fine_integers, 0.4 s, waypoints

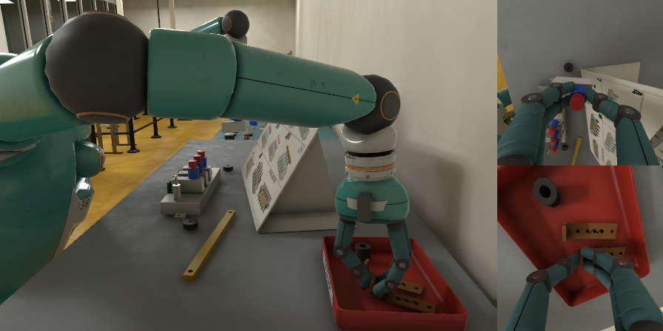R 580 -441 27, 7 -5 -100, 76 -65 9, 1, tips 0 -9 146, 12 9 147, -12 10 147. L 526 201 170, 1 0 -100, 95 -30 1, 13, tips 0 15 145, 12 -15 147, -12 -15 146. Base. Camera 321 -855 317, 21 94 -27, 98 -22 -2
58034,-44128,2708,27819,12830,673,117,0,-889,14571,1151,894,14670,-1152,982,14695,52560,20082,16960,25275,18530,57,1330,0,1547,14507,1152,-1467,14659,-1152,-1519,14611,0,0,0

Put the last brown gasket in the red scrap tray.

58028,-44135,2711,27819,12829,674,797,0,-1292,14602,1151,1333,14704,-1151,1398,14718,52550,20082,17012,25277,18534,54,0,0,376,13988,1152,-381,14261,-1151,-451,14170,-1,-1,0
